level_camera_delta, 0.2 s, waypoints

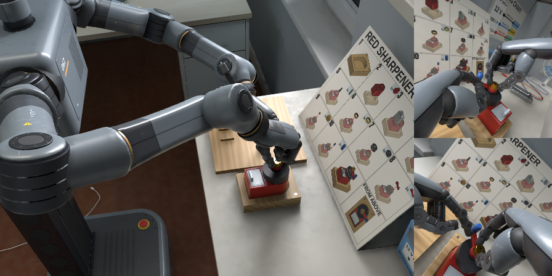R 103 697 610, -1 100 -1, 98 1 20, 2, tips 13 34 123, 25 60 124, 6 45 64, -13 42 57. L 60 721 675, -28 47 -83, -95 0 32, 0, tips 35 -77 94, 30 -110 120, 6 -40 65, -13 -37 60. Base. Camera 1690, -5 71 70, 100 7 0

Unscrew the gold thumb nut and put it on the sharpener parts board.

R502499499501462500498t509526489i498475487m500500500r500499500 L500500501t500500500i500500500m500500500r500500500 B500500500
